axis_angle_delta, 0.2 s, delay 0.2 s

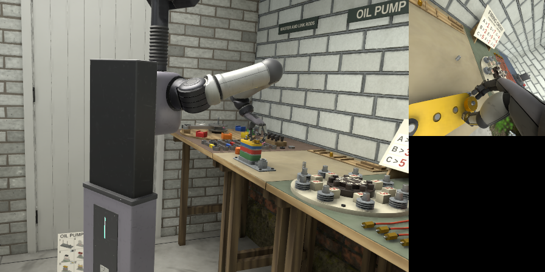R 466 -184 964, 0 0 -100, 8 -100 0, 36, tips 12 15 104, 20 64 105, 6 64 106, -8 34 55. Base. Camera -834 -907 1203, 78 60 -16, 62 -78 6

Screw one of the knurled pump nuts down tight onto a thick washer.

position: -0.1 -0.1 -0.1; rotation: 0.00 0.00 1.00 50.0; gripper: 3.6; thumb: 0.0 -0.1 0.0; index: 0.0 0.0 0.0; middle: 0.0 0.0 0.0; ring: 0.0 0.0 0.0
